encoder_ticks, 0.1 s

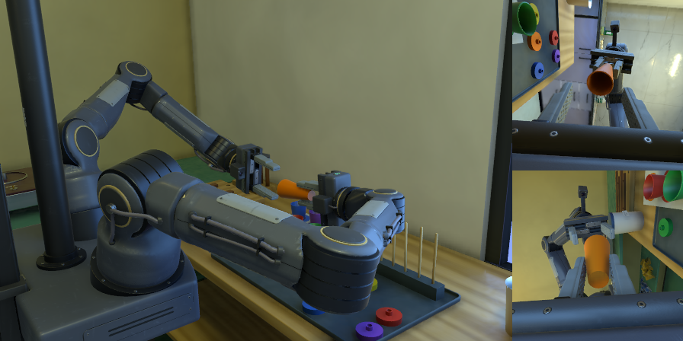R joints 70 80 75 98 -12 60 -4, 449 -140 1017, 0 100 -9, 0 -9 -100, 29. L joints 33 61 39 104 45 43 -48, 455 -22 1014, 0 -99 -13, 0 -13 99, 62. Torso joints 574. Base. Camera -244 -947 1380, 55 78 -28, 81 -58 -4
2839,2956,2904,3164,1908,2729,1997,29,2418,2736,2488,3232,2565,2532,1507,62,574,0,0,2048

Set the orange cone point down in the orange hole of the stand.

2839,2997,2907,3185,1928,2705,1983,26,2439,2797,2529,3246,2596,2521,1448,62,574,0,0,2048
